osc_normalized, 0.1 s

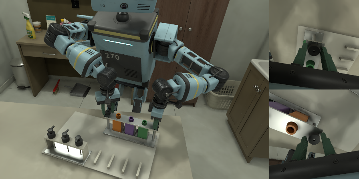R 427 66 145, 0 0 -100, 64 -77 0, 34. L 419 317 144, 0 0 -100, 100 1 0, 34. Base. Camera 1082 388 807, -78 -23 -58, -32 95 6

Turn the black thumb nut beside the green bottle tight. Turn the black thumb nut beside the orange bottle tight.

[0.001, 0.000, -0.005, 0.009, 0.008, 0.341, 0.38, 0.000, 0.000, 0.000, -0.002, 0.001, 0.341, 0.39, 0.000, 0.000, 0.000]
